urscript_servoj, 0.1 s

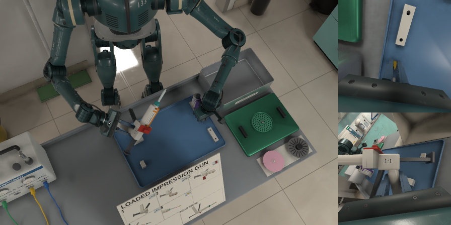R joints 32 24 -28 92 -102 62 -17, 545 -48 116, 32 83 -46, 76 -51 -41, 26. L joints 60 48 -69 87 70 -86 -127, 500 292 16, 1 0 -100, 31 -95 0, 9. Torso joints 432. Base. Camera 1056 -73 1471, -38 13 -91, 18 98 7
servoj([0.5652, 0.4121, -0.4810, 1.6034, -1.7878, 1.0829, -0.3047]) # right
rq_move(196) # right
servoj([1.0405, 0.8446, -1.2099, 1.5098, 1.2263, -1.4967, -2.2090]) # left
rq_move(234) # left
set_torso([0.432])
set_base([0.000, 0.000, 0.0000])

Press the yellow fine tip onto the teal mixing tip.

servoj([0.5707, 0.4107, -0.4787, 1.5975, -1.7751, 1.0939, -0.2891]) # right
rq_move(254) # right
servoj([1.0826, 0.8721, -1.2198, 1.5533, 1.2695, -1.4985, -2.2215]) # left
rq_move(255) # left
set_base([0.000, 0.000, 0.0002])
